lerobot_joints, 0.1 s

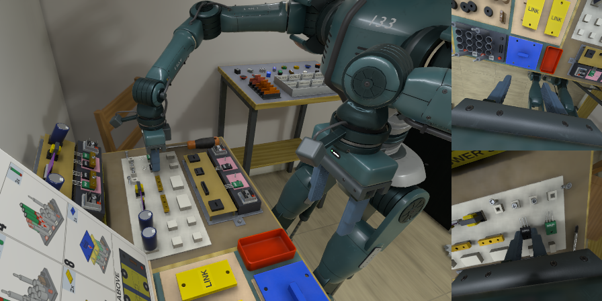R joints 85 27 -111 75 -88 67 -131, 530 -160 29, 0 0 -100, 0 -100 0, 19. L joints 95 73 -87 132 -84 95 -121, 329 274 216, 0 0 -100, 0 -100 0, 62. Torso joints 431. Base. Camera 609 520 534, -32 -76 -56, -94 35 6
{"right_j1.pos": 85.1, "right_j2.pos": 27.1, "right_j3.pos": -110.6, "right_j4.pos": 75.2, "right_j5.pos": -88.4, "right_j6.pos": 66.8, "right_j7.pos": -131.2, "right_grip.pos": 18, "left_j1.pos": 94.9, "left_j2.pos": 73.1, "left_j3.pos": -87.0, "left_j4.pos": 131.8, "left_j5.pos": -83.7, "left_j6.pos": 94.9, "left_j7.pos": -120.8, "left_grip.pos": 57, "t1.pos": 431.3, "forward.pos": 0.0, "left.pos": 0.0, "turn_left.pos": 0.0}

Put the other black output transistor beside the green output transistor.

{"right_j1.pos": 86.2, "right_j2.pos": 27.8, "right_j3.pos": -110.6, "right_j4.pos": 77.6, "right_j5.pos": -88.5, "right_j6.pos": 67.5, "right_j7.pos": -129.6, "right_grip.pos": 15, "left_j1.pos": 94.9, "left_j2.pos": 73.2, "left_j3.pos": -87.0, "left_j4.pos": 131.9, "left_j5.pos": -83.7, "left_j6.pos": 94.9, "left_j7.pos": -120.8, "left_grip.pos": 57, "t1.pos": 431.3, "forward.pos": -0.2, "left.pos": -0.1, "turn_left.pos": 0.0}
